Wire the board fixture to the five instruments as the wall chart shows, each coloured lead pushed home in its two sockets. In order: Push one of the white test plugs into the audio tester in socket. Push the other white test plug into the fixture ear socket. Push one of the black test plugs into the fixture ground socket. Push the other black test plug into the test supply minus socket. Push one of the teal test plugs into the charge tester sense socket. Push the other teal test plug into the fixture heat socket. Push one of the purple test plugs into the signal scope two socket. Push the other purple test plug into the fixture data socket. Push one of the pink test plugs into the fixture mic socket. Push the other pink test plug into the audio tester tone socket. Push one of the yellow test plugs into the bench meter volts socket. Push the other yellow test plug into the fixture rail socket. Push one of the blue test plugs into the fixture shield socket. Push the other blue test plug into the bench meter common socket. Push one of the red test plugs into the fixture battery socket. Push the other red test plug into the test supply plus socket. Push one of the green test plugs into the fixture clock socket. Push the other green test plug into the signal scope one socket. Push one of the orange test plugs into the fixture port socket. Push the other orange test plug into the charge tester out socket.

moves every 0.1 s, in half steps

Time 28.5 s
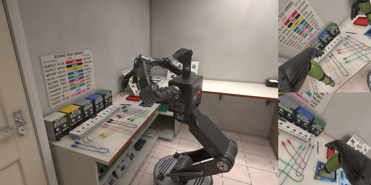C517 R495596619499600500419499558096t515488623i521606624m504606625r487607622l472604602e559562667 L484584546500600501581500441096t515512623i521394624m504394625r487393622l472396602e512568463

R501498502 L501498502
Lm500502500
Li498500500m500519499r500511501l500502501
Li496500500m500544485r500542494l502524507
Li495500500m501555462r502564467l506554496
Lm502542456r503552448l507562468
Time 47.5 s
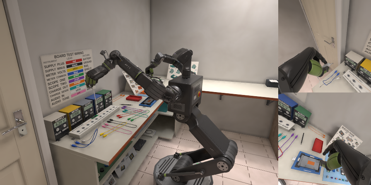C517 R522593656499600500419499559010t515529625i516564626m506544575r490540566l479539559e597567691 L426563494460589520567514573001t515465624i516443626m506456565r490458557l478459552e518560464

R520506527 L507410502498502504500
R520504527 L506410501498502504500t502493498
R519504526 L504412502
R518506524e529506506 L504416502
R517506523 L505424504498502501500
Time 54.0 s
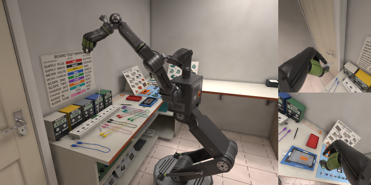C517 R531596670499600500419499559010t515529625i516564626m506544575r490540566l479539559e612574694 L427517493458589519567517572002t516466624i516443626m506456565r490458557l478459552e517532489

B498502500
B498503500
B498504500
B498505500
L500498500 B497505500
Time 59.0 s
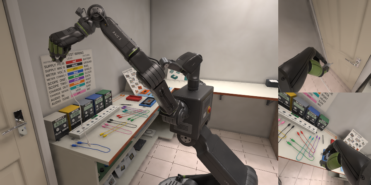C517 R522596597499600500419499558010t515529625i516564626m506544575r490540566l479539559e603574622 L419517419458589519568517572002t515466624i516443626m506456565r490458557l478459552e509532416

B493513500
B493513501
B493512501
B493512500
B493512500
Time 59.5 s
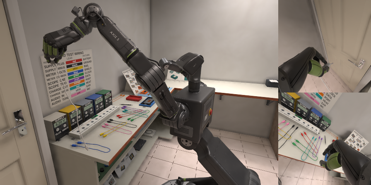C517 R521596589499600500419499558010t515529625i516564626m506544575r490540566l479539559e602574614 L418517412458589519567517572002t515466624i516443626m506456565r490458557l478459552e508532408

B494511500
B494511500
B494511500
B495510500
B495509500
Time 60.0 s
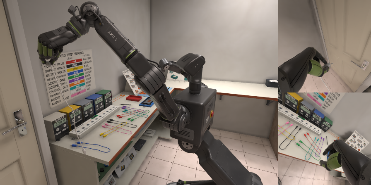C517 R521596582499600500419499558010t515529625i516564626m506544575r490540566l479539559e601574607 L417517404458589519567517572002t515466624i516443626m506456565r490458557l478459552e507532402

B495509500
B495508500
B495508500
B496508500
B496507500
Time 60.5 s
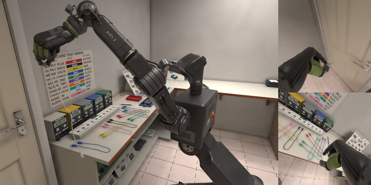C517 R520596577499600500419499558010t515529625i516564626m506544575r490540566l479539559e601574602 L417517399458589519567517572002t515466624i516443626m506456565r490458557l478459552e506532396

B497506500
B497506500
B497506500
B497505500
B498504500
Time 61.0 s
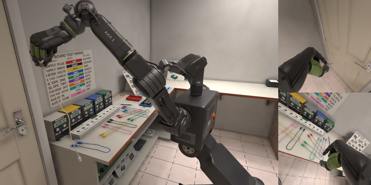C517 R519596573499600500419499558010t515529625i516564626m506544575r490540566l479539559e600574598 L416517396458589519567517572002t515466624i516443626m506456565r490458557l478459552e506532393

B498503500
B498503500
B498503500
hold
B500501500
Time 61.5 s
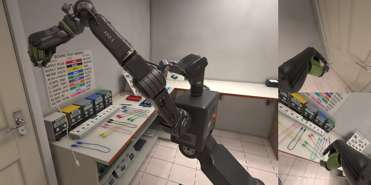C517 R519596571499600500419499558010t515529625i516564626m506544575r490540566l479539559e600574597 L416517394458589519567517572002t515466624i516443626m506456565r490458557l478459552e506532391

hold
hold
hold
hold
hold
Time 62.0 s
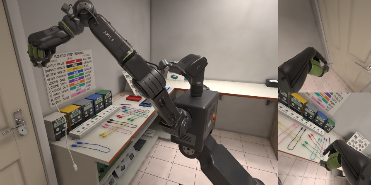C517 R519596571499600500419499558010t515529625i516564626m506544575r490540566l479539559e600574597 L416517394458589519567517572002t515466624i516443626m506456565r490458557l478459552e506532391

hold
hold
hold
hold
hold
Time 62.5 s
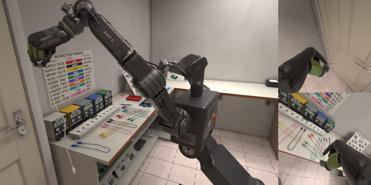C517 R519596571499600500419499558010t515529625i516564626m506544575r490540566l479539559e600574597 L416517394458589519567517572002t515466624i516443626m506456565r490458557l478459552e506532391

hold
hold
hold
hold
hold
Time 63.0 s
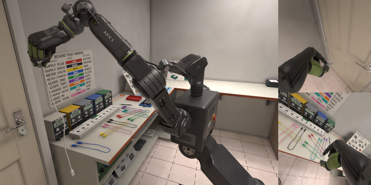C517 R519596571499600500419499558010t515529625i516564626m506544575r490540566l479539559e600574597 L416517394458589519567517572002t515466624i516443626m506456565r490458557l478459552e506532391

hold
Lt502493498
hold
hold
hold
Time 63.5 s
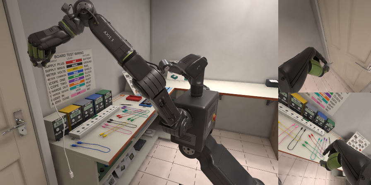C517 R519596571499600500419499558010t515529625i516564626m506544575r490540566l479539559e600574597 L416517394458589519567517572002t516466624i516443626m506456565r490458557l478459552e506532391

hold
hold
hold
hold
hold
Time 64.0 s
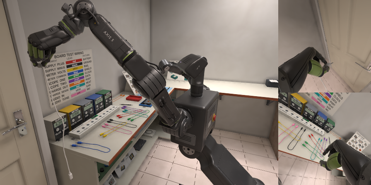C517 R519596571499600500419499558010t515529625i516564626m506544575r490540566l479539559e600574597 L416517394458589519567517572002t516466624i516443626m506456565r490458557l478459552e506532391

hold
hold
hold
hold
hold
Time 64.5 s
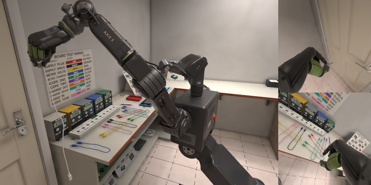C517 R519596571499600500419499558010t515529625i516564626m506544575r490540566l479539559e600574597 L416517394458589519567517572002t516466624i516443626m506456565r490458557l478459552e506532391

hold
Lt500493498i501508497
hold
hold
hold
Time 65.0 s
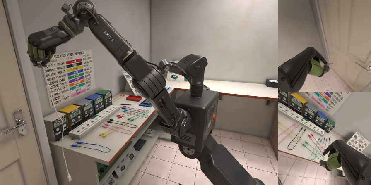C517 R519596571499600500419499558010t515529625i516564626m506544575r490540566l479539559e600574597 L416517394458589519567517572002t516466624i516443625m506456565r490458557l478459552e506532391

hold
hold
hold
hold
hold
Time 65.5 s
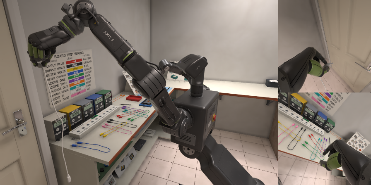C517 R519596571499600500419499558010t515529625i516564626m506544575r490540566l479539559e600574597 L416517394458589519567517572002t516466624i516443625m506456565r490458557l478459552e506532391

B500500499
B500499497
B500499495
B500499494
B499498492
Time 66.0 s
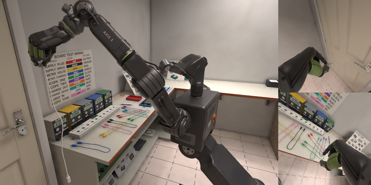C517 R521596572499600500420499559010t515529625i516564626m506544575r490540566l479539559e602574597 L415517396458589520568517571002t516466624i516443625m506456565r490458557l478459552e505532392

B499497490
B500497488
B500497487
B499496486
B499496484
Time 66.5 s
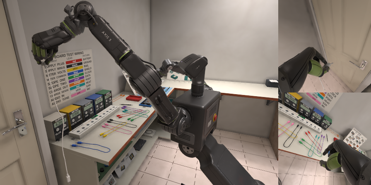C517 R527596576500600500422499563010t515529625i516564626m506544575r490540566l479539559e609574597 L413517405459589522572517568002t516466624i516443625m506456565r490458557l478459552e503532397

B499496483
B499496482
B499495481
B499495479
B499495478
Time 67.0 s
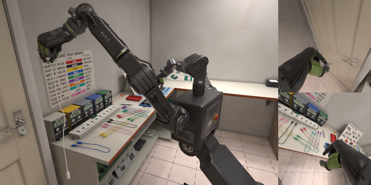C517 R537596581500600500427499568010t515529625i516564626m506544575r490540566l479539559e620574596 L411517418461589525576517562002t516466624i516443625m506456565r490458557l478459552e500532404

B499495478
B499494478
B499494477
B499494476
B499494476
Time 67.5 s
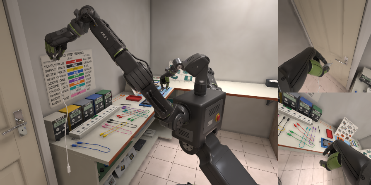C517 R549596586500600500433499575010t515529625i516564626m506544575r490540566l479539559e633574594 L409517436463589528582517555002t516466624i516443625m506456565r490458557l478459552e497532413

B499494476
B499494476
B499494476
B499495476
B499495477
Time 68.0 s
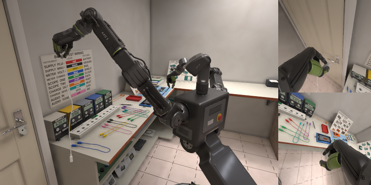C517 R562596591500600500441499580010t515529625i516564626m506544575r490540566l479539559e647574590 L409517454466589531586517548002t516466624i516443625m506456565r490458557l478459552e494532423

B499494478
B499494478
B499495478
B499495480
B499495481
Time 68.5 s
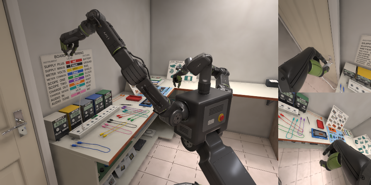C517 R575596594500600501447499585010t515529625i516564626m506544575r490540566l479539559e659574586 L411517470468589534590517540002t516466624i516443625m506456565r490458557l478459552e493532432

B499496482
B499496483
B499496484
B500496486
B500497487
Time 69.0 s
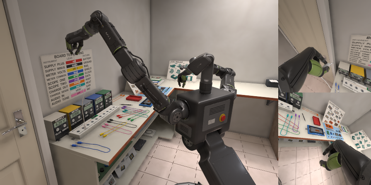C517 R584596595500600501453499588010t515529625i516564626m506544575r490540566l479539559e668574582 L413517482470589536592517535002t516466624i516443625m506456565r490458557l478459552e492532439

B499498489
Lt499493498 B499498491
B500498492
B500498494
B500499495
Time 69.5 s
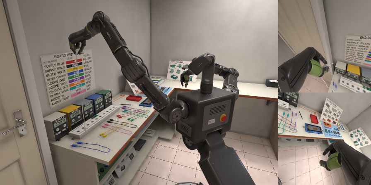C517 R589596595500600501456499590010t515529625i516564626m506544575r490540566l479539559e672574580 L414517488472589537593517531002t515466624i516444625m506456565r490458557l478459552e492532443

hold
hold
hold
hold
hold
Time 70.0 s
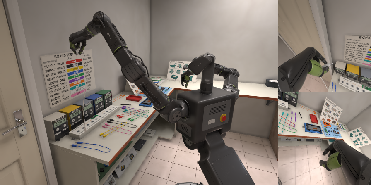C517 R590596595500600501456499590010t515529625i516564626m506544575r490540566l479539559e673574579 L414517489472589537594517531002t515466624i516444625m506456565r490458557l478459552e492532444

hold
hold
L501498504t501493498i501507498
L499500508
L495500514
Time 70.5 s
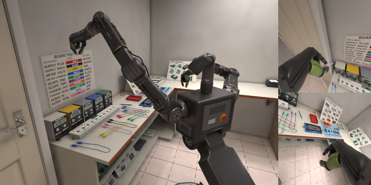C517 R590596595500600501456499590010t515529625i516564626m506544575r490540566l479539559e673574579 L414517490472589537594517531002t515466624i516443625m506456565r490458557l478459552e492532444

L491502519
L488504528
L488508534
L486512538500498500500
L484518539500496500500
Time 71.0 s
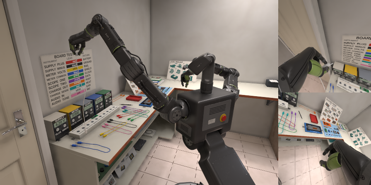C517 R590596596500600501456499590010t515529625i516564626m506544575r490540566l479539559e673574579 L410519497472589537593517532002t515466624i516443625m506456565r490458557l478459552e490532450

L486524542500496500500
L488528541500496500500e481512519
L491534539500494500500
L496538535500492500500t502493498
L504540529500492500500
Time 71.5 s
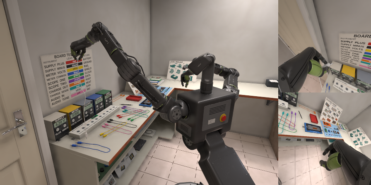C517 R590596596500600501456499590010t515529625i516564626m506544575r490540566l479539559e673574579 L407528508470589535592517537002t515466624i516443625m506456565r490458557l478459552e486534455

L511542525502490499500
L518540514499490498500
L529540506499490498500
L539540496499488498500
L546540489499488498500
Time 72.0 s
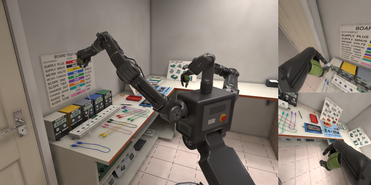C517 R590596596500600500456499590010t515529625i516564626m506544575r490540566l479539559e673574579 L413540512467589531588516545002t516466624i516443625m506456565r490458557l478459552e486536449

L555538477499488498500t501491498i501509497m500500499l500499500
L562534469499490498500t501489497i502510496r499499499l500499499
L568530465499490498500t501487496i502512495m500499499
L573528461499488498500t501486496i502513495
L574526458498488497500t502484495i503514494e522500456
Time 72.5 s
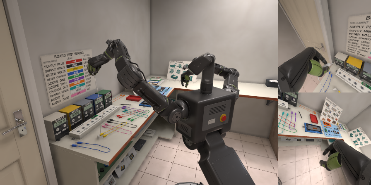C517 R590596596500600500456499590010t515529625i516564626m506544575r490540566l479539559e673574579 L430550504464589528582516554002t516466624i516444625m506455563r490457556l478458551e488538436

L574526458499488496500i503515494m500500499e526500458
L574526458499488496500
L570530461498490497500
L564534463498490497500e521504467
L557542463498488497500e523502471
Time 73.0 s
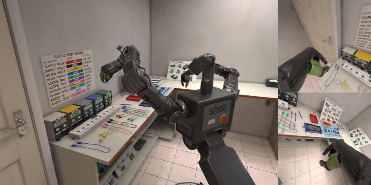C517 R590596595500600501456499590010t515529625i516564626m506544575r490540566l479539559e673574579 L447557495463590525577515561001t516465624i517444625m506455563r490457556l478458551e494540425

L551546465498488497500e525500474
L543550471498488497500e532494476
L534556475499488498500e524496482
L526562478499488498500
L514568482498490497500
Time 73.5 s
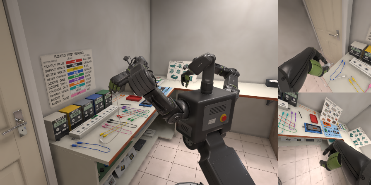C517 R590596595500600501456499590010t515529625i516564626m506544575r490540566l479539559e673574579 L460574485461590519570515570001t516465624i517444625m506455563r490457556l478458551e500540419

L505572486498490497500t503486495i501513495r500500499
L497570490500490497500t503485495i501514495
L492568493502492499500t502490497i500509497
L489566498500494500500t501492498i501508497e481504514
L486560501499494498500t501494498i501507497e494488522
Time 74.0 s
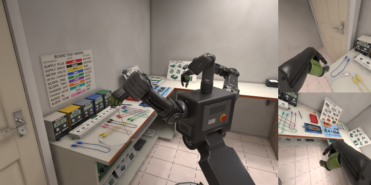C517 R590596595500600501456499590010t515529625i516564626m506544575r490540566l479539559e673574579 L460592483461591516564514575001t517465624i516443625m506455563r490457556l478458551e495543420

L484552502499494498500t501492498i501508497m500500501e494488522
L484546502t501490497i501509497
L482540503500498500500t501492498i501507498
L484534505500498500500t500493498
L487526502r500500501
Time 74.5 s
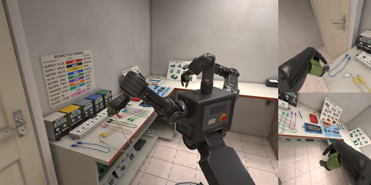C517 R590596595500600501456499590010t515529625i516564626m506544575r490540566l479539559e673574579 L455606483461591514561514578002t517466624i516443625m506455563r490457556l478458551e491543425

L490520503l501500501
L492512503
L495506504
L498502501
hold
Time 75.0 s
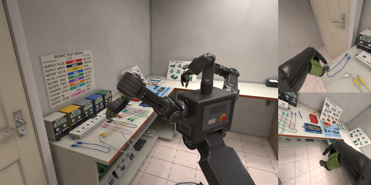C517 R590596595500600501456499590010t515529625i516564626m506544575r490540566l479539559e673574579 L453610484461591514561514578002t516465624i516443625m506455563r490457557l479458552e488545426

hold
hold
hold
R496500498504492499500 L502502503501500494500
R485504493510482497500 L505506511501502487500
R461514484516472495500 L515516527500506480500
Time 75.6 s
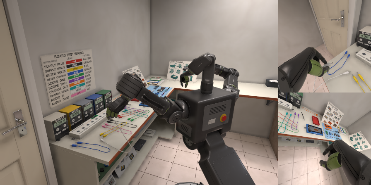C517 R588597595501600506448495586010t515529625i516564626m506544575r490540566l479539559e673574580 L454611485467593515563510577002t516465624i516443625m506455563r490457557l479458552e487545426

R435524476521464495500 L525530544502508476500
R413532469522460493500 L530542558502508476500i501508497
R404536467522462493500 L536548566501508477500t500491497i502510496
R401536463521462495500e415496523 L540550568502508479500t500489497i502512496r500500499l500500499
R403536462522462496500e416496517 L542550568502506479500t500487496i502513496
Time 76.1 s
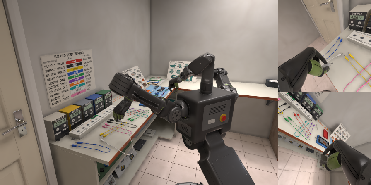C517 R562606587502596528421485559010t515529625i515564626m506544575r490540566l479539559e655574586 L464624502489598517569495573002t516466624i516443625m506455563r490457557l478458551e478548441

R407534464524462495500 L541548566503506480500t501485495i502514495m500500499
R410534465525462494500 L540546565503506480500t502484495i503516494
R415532468525462494500 L538542559503506480500
R426528470524464495500 L533538552503506483500
R450518479518474497500 L524524537503506488500
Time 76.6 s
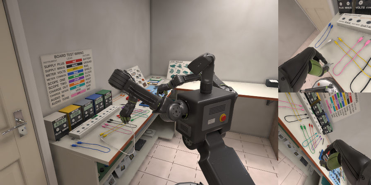C517 R539614579495588548405481525010t515529625i516564626m506544575r490540566l479539559e632576589 L474636517506598518570483569001t516465624i517444625m506455563r490457556l478458551e474548462

R473510487512482499500e479500498 L517512520502504493500
R491502494 L509502508t502487496i502513495
R499498498503498500500 L504498502502500499500t501492498i500508497
Lt501494498i500507497
R503498500 Lt501493498m500500501
